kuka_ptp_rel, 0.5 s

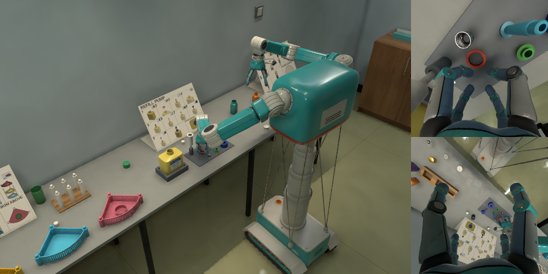R joints 92 8 -48 87 87 -115 6, 349 63 421, 0 0 -100, 0 100 0, 126, tips 0 -73 123, 72 0 123, 0 72 123, -72 0 123. L joints 28 59 -47 90 -117 75 -53, 413 415 46, -1 1 -100, 12 -99 -1, 35, tips 0 25 121, 23 0 120, 0 -23 120, -24 0 120. Torso joints 524. Base. Camera -946 1393 1396, 65 -48 -60, -61 -79 -3

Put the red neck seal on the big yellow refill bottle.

R: PTP_REL {A1 -0.03, A2 0.03, A3 0.00, A4 -0.01, A5 -0.01, A6 0.01, A7 -0.05}
L: PTP_REL {A1 2.61, A2 -4.54, A3 1.59, A4 -5.62, A5 -1.21, A6 2.05, A7 14.97}
L: GRIP(49.0)
L: SET_thumb({thumb_x 0.0, thumb_y 14.2, thumb_z 5.8})
L: SET_index({index_x 21.1, index_y 0.0, index_z 8.1})
L: SET_middle({middle_x 0.0, middle_y -21.1, middle_z 8.1})
L: SET_ring({ring_x -21.3, ring_y 0.0, ring_z 8.0})
